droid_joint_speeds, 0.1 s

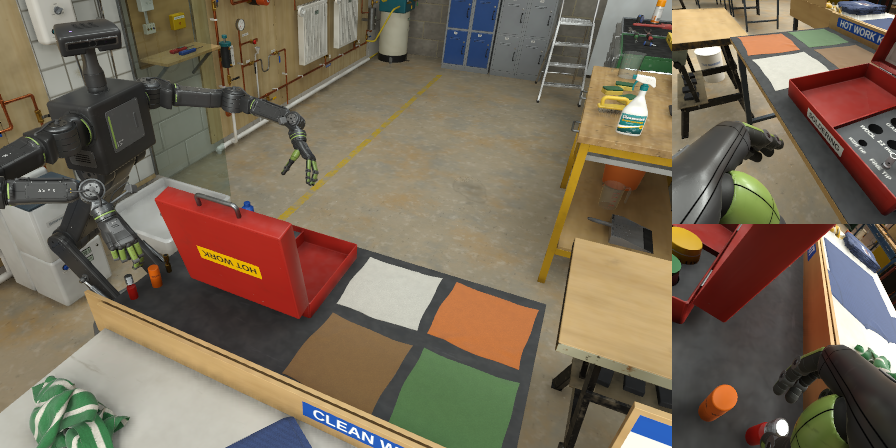R joints 85 96 -102 136 41 -66 79, 355 -392 124, 0 1 -100, 90 -43 0, 37, tips 15 21 124, 24 73 126, 6 73 126, -10 40 66, -21 39 60. L joints 76 38 -81 54 122 -50 -5, 641 187 149, -19 -58 -79, -96 29 2, 96, tips 15 12 123, 21 -106 124, 4 -106 125, -13 -107 122, -28 -104 102. Torso joints 430. Base. Camera 1242 -1271 996, -24 79 -56, 95 30 1

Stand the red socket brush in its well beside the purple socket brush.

[0.01, 0.18, -0.09, -0.07, -0.02, 0.20, -0.15, 0.61, 0.000, 0.000, 0.000, 0.000, 0.000, 0.000, 0.000, 0.000, 0.000, 0.000, 0.000, 0.000, 0.000, 0.000, 0.000, 0.03, 0.01, -0.01, 0.02, -0.01, -0.01, 0.03, 0.00, 0.000, 0.000, 0.000, 0.000, 0.000, 0.000, 0.000, 0.000, 0.000, 0.000, 0.000, 0.000, 0.000, 0.000, 0.000, -0.014, 0.000, 0.000, 0.00]
